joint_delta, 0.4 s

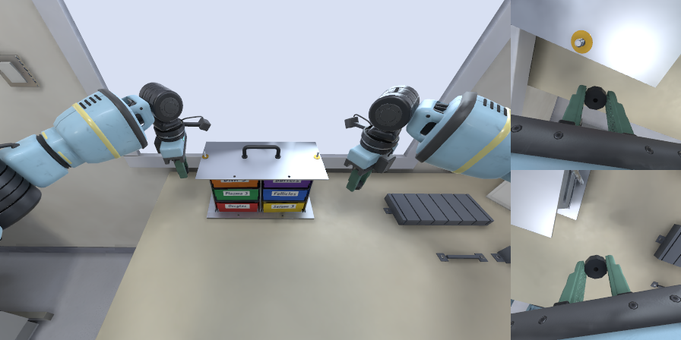R joints 100 47 -79 96 86 -96 16, 509 -264 202, -1 0 -100, 55 -84 0, 30. L joints 98 30 -77 75 79 -95 -37, 582 210 181, 1 1 -100, -98 -18 -1, 30. Torso joints 471. Base. Head 0 44. Camera 152 0 595, 72 0 -69, 0 -100 0

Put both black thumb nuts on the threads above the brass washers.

R565372522316512440424471 L556418532396509436712471 B500500500 E499500
